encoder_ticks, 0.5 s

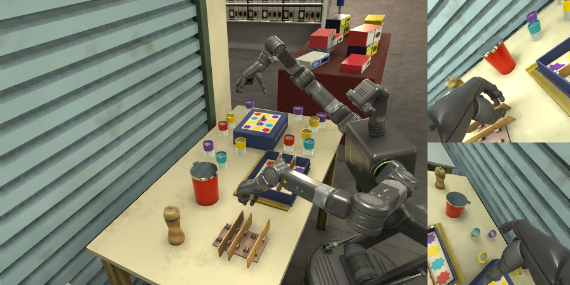R joints 141 39 -82 72 91 -102 33, 520 -254 391, 0 0 -100, 100 0 0, 96, tips 15 -12 123, 23 106 124, 6 106 125, -10 40 66, -21 39 60. L joints 124 47 -108 97 92 -51 25, 581 165 108, 4 -4 -100, -87 48 -6, 10, tips 15 -35 125, 24 -60 126, 6 -59 125, -10 -40 66, -22 -39 60. Torso joints 194. Base. Camera 658 1107 970, 4 -85 -52, -100 1 -8
3654,2494,1113,2870,3080,885,2429,96,15,-12,123,23,106,124,6,106,125,-10,40,66,-21,39,60,3459,2578,822,3157,3098,1465,2330,10,15,-35,125,24,-60,126,6,-59,125,-10,-40,66,-22,-39,60,194,0,0,2048

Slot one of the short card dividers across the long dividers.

3653,2495,1112,2872,3080,885,2429,96,15,-12,123,23,106,124,6,106,125,-10,40,67,-21,39,60,3376,2571,851,2915,3226,1467,2034,10,15,-34,125,24,-60,126,6,-59,125,-10,-40,65,-21,-39,60,195,0,0,2048
